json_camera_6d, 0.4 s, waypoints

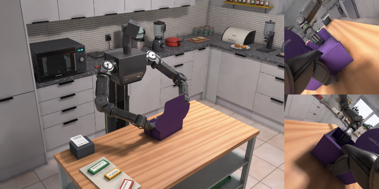R 60 274 1980, 7 85 52, 68 -42 60, 4, tips 14 36 103, 17 52 104, 4 52 104, -10 52 101, -23 55 92. L 224 213 2131, -5 92 39, 70 -25 67, 29, tips 13 -18 104, 18 -60 105, 3 -61 106, -10 -61 102, -23 -63 92. Base. Camera 1107, 1 -91 -42
{"right": {"position": [0.060, 0.274, 1.980], "rotation": [-0.730, -0.308, 0.610, 0.679, -0.423, 0.600], "gripper": 0.004, "thumb": [0.014, 0.036, 0.103], "index": [0.017, 0.052, 0.104], "middle": [0.004, 0.052, 0.104], "ring": [-0.010, 0.052, 0.101], "little": [-0.023, 0.055, 0.092]}, "left": {"position": [0.224, 0.213, 2.131], "rotation": [-0.713, -0.309, 0.629, 0.699, -0.246, 0.672], "gripper": 0.029, "thumb": [0.013, -0.018, 0.104], "index": [0.018, -0.060, 0.105], "middle": [0.003, -0.061, 0.106], "ring": [-0.010, -0.061, 0.102], "little": [-0.023, -0.063, 0.092]}, "base": [0.000, 0.000, 0.000]}

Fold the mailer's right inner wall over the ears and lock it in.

{"right": {"position": [0.063, 0.281, 1.987], "rotation": [-0.712, -0.315, 0.628, 0.690, -0.479, 0.543], "gripper": 0.000, "thumb": [0.017, 0.067, 0.083], "index": [0.017, 0.037, 0.098], "middle": [0.004, 0.047, 0.101], "ring": [-0.010, 0.049, 0.100], "little": [-0.023, 0.053, 0.092]}, "left": {"position": [0.224, 0.214, 2.134], "rotation": [-0.715, -0.310, 0.627, 0.697, -0.246, 0.673], "gripper": 0.029, "thumb": [0.013, -0.018, 0.104], "index": [0.018, -0.061, 0.105], "middle": [0.003, -0.060, 0.106], "ring": [-0.010, -0.061, 0.102], "little": [-0.023, -0.062, 0.092]}, "base": [0.000, 0.000, 0.000]}
